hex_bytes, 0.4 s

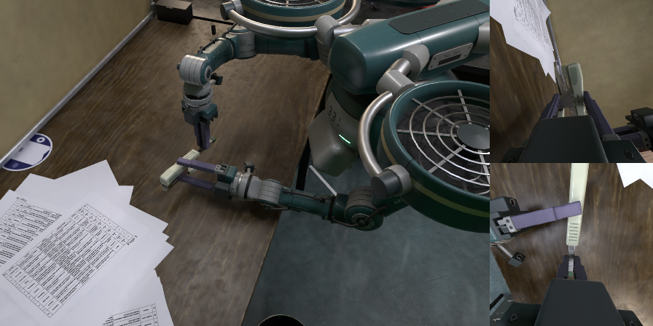R -111 743 727, 0 100 1, -83 -1 56, 9. L -159 758 647, -96 -4 29, 7 -99 11, 46. Camera 834, 0 75 66, 100 0 0

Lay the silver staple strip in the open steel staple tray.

7FE7FD7D9800800800B378008008008008008008B1
